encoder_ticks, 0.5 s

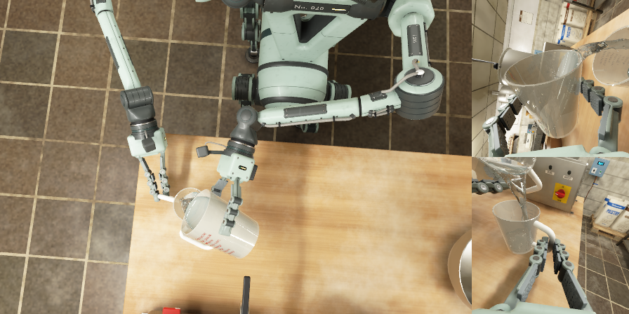R joints 45 92 -41 119 -111 28 -153, 617 -369 62, 89 24 -38, 26 -97 -1, 11. L joints 119 -5 -109 88 -150 69 -138, 677 -215 176, 97 -23 -9, -18 -38 -91, 100. Torso joints 250. Camera 624 -176 969, -12 -1 -99, -8 100 0
2555,3100,1584,3399,786,2363,305,11,3404,1989,811,3049,344,2832,473,100,250

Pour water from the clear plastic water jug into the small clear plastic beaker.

2555,3099,1584,3400,779,2366,306,0,3419,1981,798,3045,356,2828,459,91,250
